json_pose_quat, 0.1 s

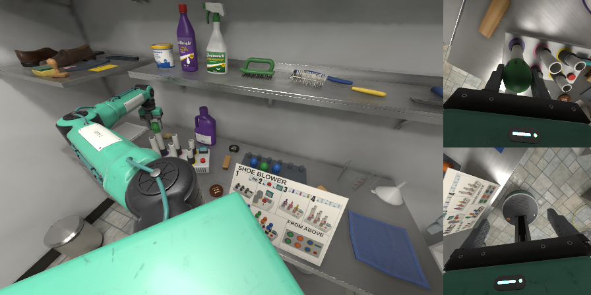R 499 -42 457, 0 0 -100, 0 -100 0, 110. L 67 925 264, 1 2 -100, 92 -39 0, 48. Base. Head 65 40. Camera 89 74 757, 32 69 -65, 91 -42 0
{"right": {"position": [0.499, -0.042, 0.457], "rotation": [0.001, -1.000, 0.000, 0.001], "gripper": 0.110}, "left": {"position": [0.067, 0.925, 0.264], "rotation": [0.005, -0.834, -0.552, -0.007], "gripper": 0.048}, "base": [0.000, 0.000, 0.000], "head": [1.133, 0.703]}

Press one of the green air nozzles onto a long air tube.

{"right": {"position": [0.499, -0.040, 0.458], "rotation": [-0.001, -1.000, 0.000, 0.000]}, "left": {"position": [0.066, 0.926, 0.251], "rotation": [0.001, -0.834, -0.552, -0.002], "gripper": 0.038}}
